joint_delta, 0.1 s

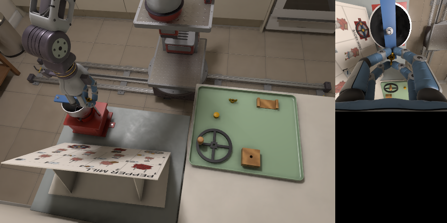R joints 15 32 98 0 51 167, 792 -150 205, 0 0 -100, -100 3 0, 2, tips 18 -6 146, 18 12 147, -18 7 145, -18 -7 146. Torso joints 492. Base. Camera 1119 217 832, -45 -14 -88, -17 98 -7

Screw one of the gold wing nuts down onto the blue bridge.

R501500499501500496502t500497500i500501499m500502500r500497500 B500500500
